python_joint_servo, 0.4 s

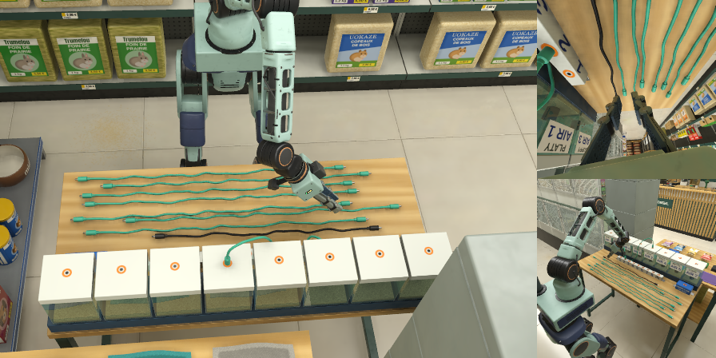R joints -18 47 -13 95 65 53 41, 554 244 894, 0 61 -80, -98 -14 -11, 24. Torso joints 373. Camera 1407 -89 2280, -56 10 -82, 9 99 6
arm.servo_j([-0.312, 0.826, -0.234, 1.664, 1.126, 0.932, 0.718])
arm.gripper.move(0.024)
torso.move(0.373)

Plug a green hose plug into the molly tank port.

arm.servo_j([-0.242, 0.920, -0.182, 1.608, 1.227, 0.988, 0.773])
